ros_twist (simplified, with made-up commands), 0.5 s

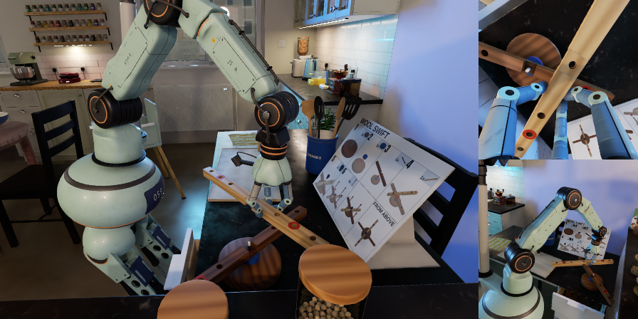R 452 -208 140, -6 3 -100, 73 68 -2, 18, tips 0 -26 146, 7 11 142, -7 11 141. Base. Camera 462 -783 527, -12 91 -40, 99 12 -3

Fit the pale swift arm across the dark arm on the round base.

twist: {linear: {x: 0.022, y: -0.117, z: -0.047}, angular: {x: 0.00, y: 0.01, z: 0.24}}
gripper: {position: 0.004}
thumb: {thumb_x: 0.000, thumb_y: 0.002, thumb_z: -0.002}
index: {index_x: 0.000, index_y: 0.000, index_z: 0.000}
middle: {middle_x: 0.000, middle_y: 0.000, middle_z: 0.000}
cmd_vel: {linear: {x: 0.000, y: 0.000}, angular: {z: 0.000}}
